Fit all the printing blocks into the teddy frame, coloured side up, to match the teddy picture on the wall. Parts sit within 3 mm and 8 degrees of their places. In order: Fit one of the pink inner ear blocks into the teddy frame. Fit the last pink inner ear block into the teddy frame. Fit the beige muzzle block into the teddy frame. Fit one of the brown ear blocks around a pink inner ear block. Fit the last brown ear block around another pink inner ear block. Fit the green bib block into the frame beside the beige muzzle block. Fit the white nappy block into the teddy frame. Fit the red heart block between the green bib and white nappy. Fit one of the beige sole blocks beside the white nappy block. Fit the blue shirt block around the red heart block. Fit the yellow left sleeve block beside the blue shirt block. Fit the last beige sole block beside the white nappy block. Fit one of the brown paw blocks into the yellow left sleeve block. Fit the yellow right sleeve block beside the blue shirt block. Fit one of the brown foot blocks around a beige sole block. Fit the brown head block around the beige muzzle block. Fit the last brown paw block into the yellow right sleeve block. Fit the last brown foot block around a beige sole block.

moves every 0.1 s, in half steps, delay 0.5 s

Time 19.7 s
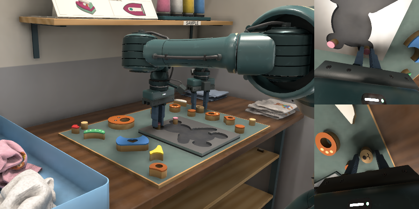C517 R544593566500600500588500548047e616515559 L499591506500600501431501427017e488520433

R500500500500500500500
hold
R500496500 L500498500
R500486500 L500490500
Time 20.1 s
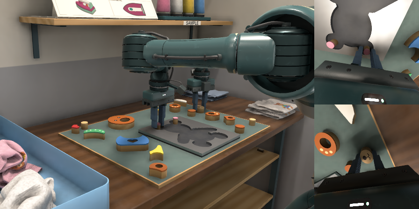C517 R544593566500600500588500548033e615516559 L499591506500600501431501428023e488521433

R498474501 L500482500
R498460499500502500500 L499474498
R498452492500506500500 L499470490500498500514
R490464474500516500500 L500476471500496500500
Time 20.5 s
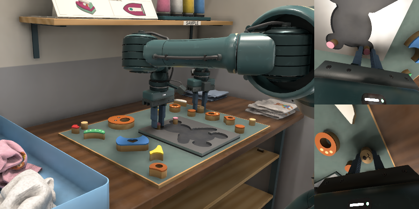C517 R544593565500600500588500548033e616516560 L499591506500600501431501428023e488521433

R480482454500530500500 L499488448500494500524
R469494428500546500500 L499498419500490500500
R461498409500558500500 L499500396500488500500
R458500398500564500500 L499500384499486498500
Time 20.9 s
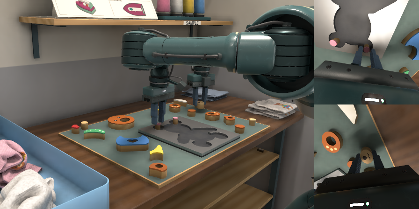C517 R544586565500600500588500547033e616513560 L499587505500600501431501427023e487519433

R457500396500566500500 L498500380498486499500
R457500396500568500500 L498500380498486501500
R457500394498570501500e436490467 L500500379500486500500
R457500396498570501500 L500500379499486498500
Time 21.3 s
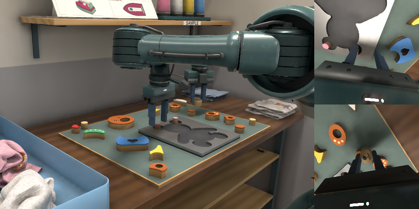C517 R539583554500600500597500523033e613511559 L499584492500600501436501424049e484517423

R458500400500566500500 L499498382498486499500
R460500407501562502500 L499500384498486501500
R466502420501552502500 L499500390498486501500
R477502444500538500500 L501500410500490500500
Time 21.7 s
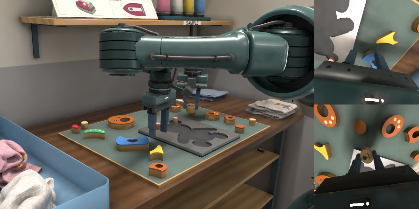C517 R530583531500600500597500474033e601510554 L500584466499600501444501417049e481516398

R486504467500524500500 L499502434500492500500
R494504485 L499510461
L499514482
R500500500498500501500 L499510496
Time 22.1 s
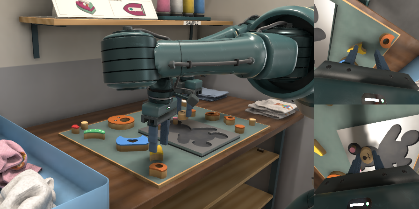C517 R522583510500600500574501433033e588509545 L500584441500600501453501412049e486516371

hold
hold
L500500500
R501502502 L500502500
